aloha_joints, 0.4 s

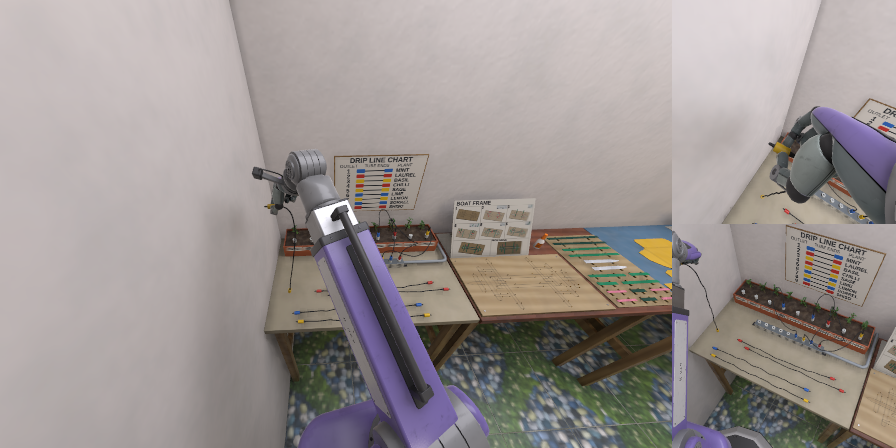R joints -15 123 35 8 -80 28, 581 210 512, 2 42 -91, 100 -3 0, 0, tips 19 37 103, 19 60 105, 7 32 69, -8 28 63, -17 31 56. Torso joints 704. Base. Camera 38 153 893, 74 -17 -64, -23 -97 0
[-0.268, 2.153, 0.035, 0.146, -1.401, 0.482, 0.00, 0.019, 0.037, 0.103, 0.019, 0.060, 0.105, 0.007, 0.032, 0.069, -0.008, 0.028, 0.063, -0.017, 0.031, 0.056, 0.704, 0.000, 0.000, 0.000]

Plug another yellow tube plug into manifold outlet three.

[-0.235, 2.083, 0.021, 0.170, -1.336, 0.442, 0.00, 0.019, 0.047, 0.095, 0.021, 0.049, 0.099, 0.007, 0.033, 0.070, -0.008, 0.029, 0.062, -0.017, 0.031, 0.057, 0.704, 0.000, 0.000, 0.000]
